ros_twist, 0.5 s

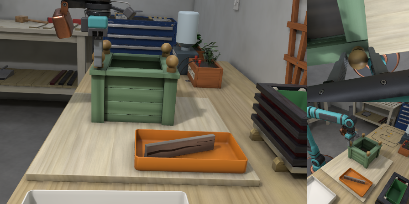R 494 105 201, 0 0 -100, 1 -100 0, 44. Camera 542 -795 396, 12 94 -33, 99 -10 6

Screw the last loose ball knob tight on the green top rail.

twist: {linear: {x: 0.001, y: -0.001, z: 0.000}, angular: {x: 0.00, y: 0.00, z: -0.80}}
gripper: {position: 0.004}
